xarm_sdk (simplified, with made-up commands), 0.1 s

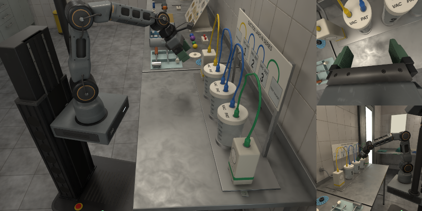R 480 241 267, 62 6 -78, 11 -99 1, 94. Base. Camera 641 -838 795, -22 76 -61, 97 24 -5
arm.set_servo_cartesian([480.3, 240.6, 266.7, 179.5, -38.6, 6.4])
arm.set_gripper_position(848)
base.move(0.0, 0.0, 0.0)

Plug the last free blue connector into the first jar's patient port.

finish()
